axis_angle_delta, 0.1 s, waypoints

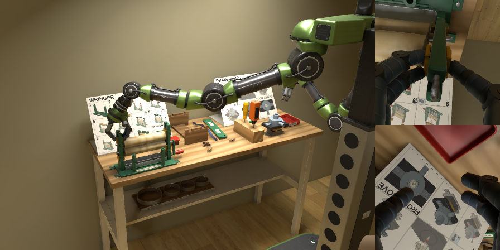R 601 -199 182, 38 1 -93, -73 61 -29, 55, tips 0 -37 145, 12 35 146, -12 36 146. L 494 867 175, 18 -3 -98, 0 100 -3, 24, tips 0 20 145, 12 -21 146, -12 -21 146. Base. Camera -867 1239 840, 81 -43 -40, -46 -89 1

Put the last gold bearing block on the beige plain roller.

right position: 0.0 0.0 -0.1; rotation: 0.69 -0.09 0.72 0.3; gripper: 5.5; thumb: 0.0 0.0 0.0; index: 0.0 0.0 0.0; middle: 0.0 0.0 0.0
left position: 0.0 0.1 -0.1; rotation: -0.10 0.99 0.11 0.4; gripper: 3.0; thumb: 0.0 0.4 0.1; index: 0.0 -0.4 0.0; middle: 0.0 -0.4 0.0
base: 0.0 0.0 0.0
